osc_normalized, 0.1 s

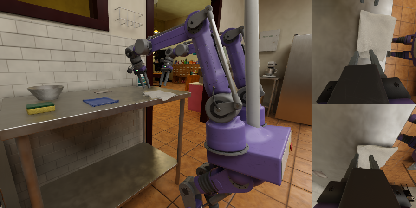R 475 -42 972, 0 35 -94, -100 0 0, 32. L 471 125 969, -2 -43 -90, -97 -21 12, 33. Camera -283 774 1102, 69 -68 -25, -70 -71 2

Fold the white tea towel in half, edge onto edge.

[-0.012, -0.026, 0.022, 0.011, -0.005, 0.000, 0.19, -0.053, 0.020, 0.007, -0.059, 0.076, 0.142, 0.10]
